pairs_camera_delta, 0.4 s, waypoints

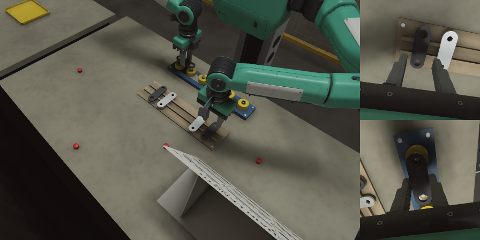R 24 -242 1019, -4 60 80, 68 -57 46, 29. L 107 3 835, -1 59 81, -75 -54 38, 41. Base. Camera 742, 2 -60 -80

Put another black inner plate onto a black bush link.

R: position x=+0 y=+0 z=-1 rotation rx=+0.1 ry=-0.2 rz=-0.1 grip=-11 | L: position x=-1 y=+12 z=+14 rotation rx=-0.3 ry=-0.2 rz=+0.3 | base forward=+0 left=+0 turn_left=+0.0
